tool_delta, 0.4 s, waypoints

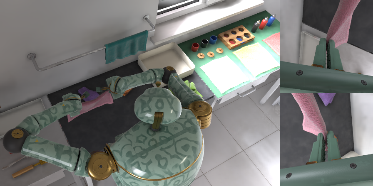R -85 1218 832, -25 86 45, -41 -51 75, 7. L -285 1216 721, -25 86 45, 41 52 -75, 5. Base. Camera 1451, 5 83 56, 100 -6 0

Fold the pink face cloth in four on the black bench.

R499474545502500500501 L500527543498500500495 B500500500
